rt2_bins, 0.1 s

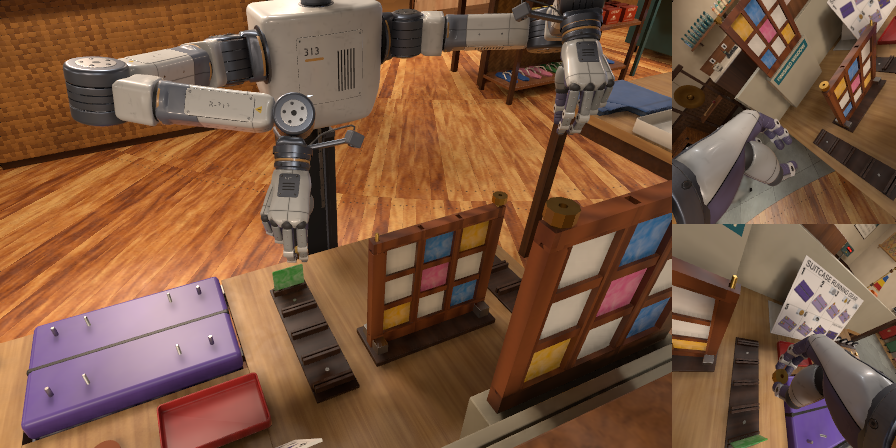R 536 -226 202, -1 0 -100, 88 -48 -1, 15, tips 15 31 124, 23 62 125, 5 61 125, -10 41 57, -22 42 51. L 564 276 348, 0 0 -100, -91 42 0, 25, tips 15 -26 125, 24 -67 125, 6 -67 125, -10 -40 66, -21 -39 60. Base. Camera 1135 -393 719, -74 29 -60, 38 92 -3

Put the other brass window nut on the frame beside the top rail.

0 138 137 140 128 127 135 254 128 128 128 128 128 128 128 128 128 128 128 128 128 128 128 128 128 128 128 128 128 188 128 128 128 128 128 128 128 128 128 128 128 128 128 128 128 128 128 128
